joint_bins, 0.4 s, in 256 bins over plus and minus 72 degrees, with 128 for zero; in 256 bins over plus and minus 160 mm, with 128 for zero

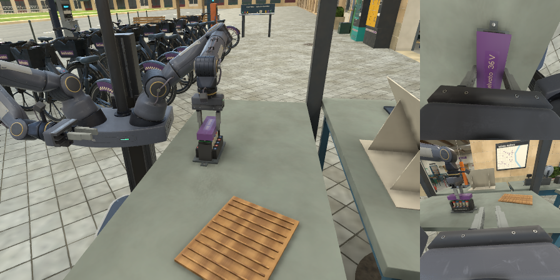R joints 23 53 37 110 73 41 28, 459 66 175, 12 99 -4, 99 -12 0, 25. L joints -71 -39 -80 115 -60 81 -3, 288 434 114, -3 1 -100, -21 -98 0, 56. Torso joints 519. Base. Camera 1221 464 529, -89 -3 -45, -1 100 -4

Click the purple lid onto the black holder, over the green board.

128 128 128 128 128 128 128 57 125 128 124 128 126 127 129 102 128 128 128 128
